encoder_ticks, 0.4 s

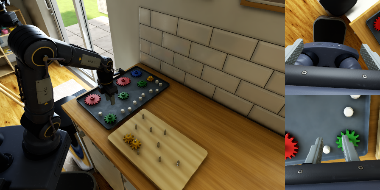R joints 30 -1 -9 117 -20 52 21, 272 -435 998, 0 -1 -100, -76 -65 0, 36. L joints -49 28 -3 59 -13 108 44, 378 -16 1286, 0 0 -100, 0 -100 0, 110. Torso joints 543. Base. Camera -381 -611 1627, 74 1 -67, -1 -100 -2
2394,2034,1946,3384,1818,2643,2283,36,1490,2364,2018,2719,1899,3274,2550,110,543,0,0,2048

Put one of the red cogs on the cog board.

2281,2099,2047,3383,1776,2651,2499,36,1490,2364,2018,2719,1900,3274,2550,110,543,0,0,2048
